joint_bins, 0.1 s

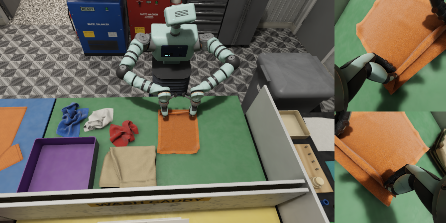R joints 93 45 -76 91 109 -96 95, 539 -81 832, -47 0 -88, 88 0 -47, 0, tips 12 38 102, 18 44 104, 3 47 105. L joints 109 48 -101 93 114 -74 88, 537 96 831, -47 0 -88, -88 -1 47, 0, tips 15 -35 104, 19 -46 105, 4 -44 104. Torso joints 161. Base. Camera 1321 -165 1953, -58 7 -81, 6 100 5

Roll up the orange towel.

128 128 128 130 124 129 130 17 127 123 129 128 131 129 128 130 128 128 129 128 130 124 130 130 16 128 133 130 128 124 129 128 126 129 128 128 128 128
